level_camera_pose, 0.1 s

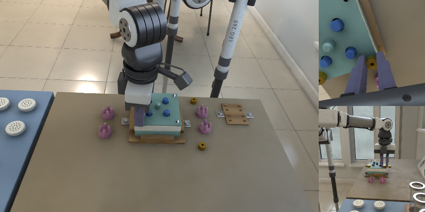R -10 420 396, 1 100 0, -8 0 -100, 16. Base. Camera 489, 6 69 72, 100 -8 0
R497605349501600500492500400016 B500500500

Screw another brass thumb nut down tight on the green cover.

R497605349501600500456500410031
